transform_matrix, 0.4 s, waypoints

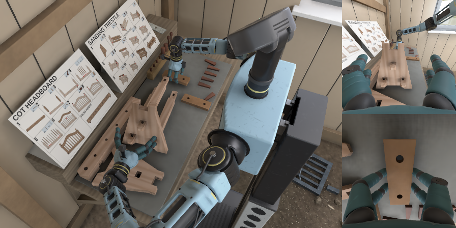R 492 -428 44, 0 1 -100, -1 -100 -1, 43, tips 19 -28 130, 19 31 131, -19 31 131, -19 -28 130. L 406 130 279, 16 -98 -11, -99 -16 1, 112, tips 19 71 128, 19 -71 128, -19 -71 128, -19 71 128. Base. Camera 37 609 1201, 26 -55 -80, -91 -42 0
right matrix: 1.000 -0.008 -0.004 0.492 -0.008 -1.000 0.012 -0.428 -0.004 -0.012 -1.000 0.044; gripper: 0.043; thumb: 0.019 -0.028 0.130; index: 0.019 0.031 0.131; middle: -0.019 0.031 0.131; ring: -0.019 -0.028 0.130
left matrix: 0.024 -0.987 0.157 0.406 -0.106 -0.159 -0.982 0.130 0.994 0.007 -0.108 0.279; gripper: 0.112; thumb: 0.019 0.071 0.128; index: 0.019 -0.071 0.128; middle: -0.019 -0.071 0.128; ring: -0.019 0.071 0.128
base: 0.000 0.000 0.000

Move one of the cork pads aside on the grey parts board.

right matrix: 1.000 -0.005 0.003 0.491 -0.005 -1.000 0.004 -0.427 0.003 -0.004 -1.000 0.030; gripper: 0.028; thumb: 0.019 0.002 0.118; index: 0.019 -0.016 0.106; middle: -0.019 -0.017 0.106; ring: -0.019 0.017 0.107
left matrix: 0.023 -0.987 0.157 0.406 -0.104 -0.158 -0.982 0.130 0.994 0.007 -0.106 0.279; index: 0.019 -0.072 0.128
